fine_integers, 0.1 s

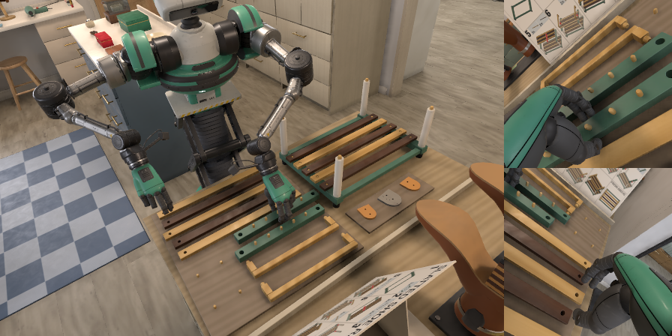R 483 -298 115, 0 2 -100, 99 14 0, 41, tips 15 19 124, 24 75 126, 6 74 125, -10 40 66, -22 39 60. L 621 18 32, 0 0 -100, -99 -12 0, 34, tips 15 -23 124, 23 -72 125, 6 -71 125, -10 -40 66, -22 -39 60. Base. Camera 1282 -270 839, -72 24 -65, 40 91 -11
48350,-29796,11486,-20515,-23637,-243,4051,1525,1885,12435,2401,7463,12566,641,7409,12491,-991,3984,6628,-2162,3868,5984,62134,1820,3186,-23534,20791,-43,3367,1520,-2251,12430,2338,-7155,12513,623,-7082,12528,-1000,-4027,6609,-2169,-3928,5979,0,0,0

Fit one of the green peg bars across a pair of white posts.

48365,-29792,11468,-20516,-23637,-237,4045,1516,1903,12434,2403,7455,12567,643,7403,12495,-997,3985,6641,-2124,3921,5944,62139,1845,3125,-23546,20792,-34,3125,1531,-2472,12427,2333,-7136,12509,625,-6880,12528,-1001,-4027,6617,-2135,-3851,5902,-3,0,-2
